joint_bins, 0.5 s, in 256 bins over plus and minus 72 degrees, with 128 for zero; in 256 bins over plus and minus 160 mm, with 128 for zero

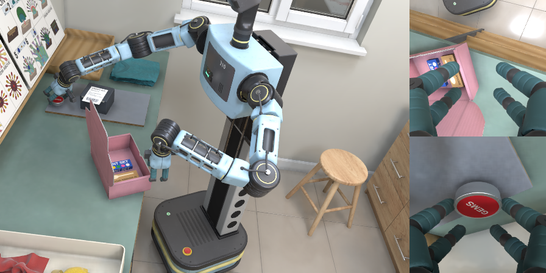R joints 53 37 -60 50 32 -71 -6, 608 -469 848, 21 -47 -86, 92 40 0, 50, tips 18 -33 131, 19 34 131, -19 23 130, -19 -23 130. L joints 46 58 -45 115 85 -95 -57, 416 209 997, -7 -25 -97, 25 93 -26, 41, tips 18 29 131, 19 -29 131, -19 -29 131, -19 28 131. Torso joints 759. Base. Camera 842 1037 1960, -44 -63 -64, -88 44 18

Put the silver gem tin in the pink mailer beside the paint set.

128 134 125 144 130 119 135 77 128 138 125 128 113 123 128 114 123 128 142 123 128 128 128 128 128 128 128 95 128 128 128 128 128 128 128 128 128 128 128 128 129 128 128 128
